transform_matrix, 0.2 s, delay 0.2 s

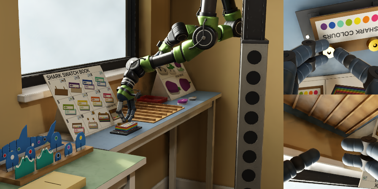R 382 -132 1002, 50 16 -85, -39 92 -7, 27, tips 0 -22 129, 12 21 130, -12 22 130. L 439 259 808, -1 0 -100, 51 86 -1, 6, tips 0 12 145, 12 -11 146, -12 -10 146. Base. Camera -15 2164 1270, 19 -97 -18, -98 -20 0
right matrix: -0.770 -0.395 0.501 0.382 -0.369 0.917 0.155 -0.132 -0.521 -0.065 -0.851 1.002; gripper: 0.027; thumb: 0.000 -0.022 0.129; index: 0.012 0.021 0.130; middle: -0.012 0.022 0.130
left matrix: -0.859 0.511 -0.014 0.439 0.511 0.859 0.003 0.259 0.014 -0.005 -1.000 0.808; gripper: 0.006; thumb: 0.000 0.012 0.145; index: 0.012 -0.011 0.146; middle: -0.012 -0.010 0.146
base: 0.000 0.000 0.000

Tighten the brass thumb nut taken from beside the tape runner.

right matrix: -0.770 -0.394 0.502 0.382 -0.369 0.917 0.155 -0.132 -0.521 -0.066 -0.851 1.002; thumb: 0.000 -0.023 0.129; index: 0.012 0.022 0.130
left matrix: -0.412 0.911 0.002 0.439 0.911 0.412 0.001 0.258 0.000 0.002 -1.000 0.807; gripper: 0.000; thumb: 0.000 0.003 0.141; index: 0.012 -0.001 0.143; middle: -0.012 -0.003 0.143
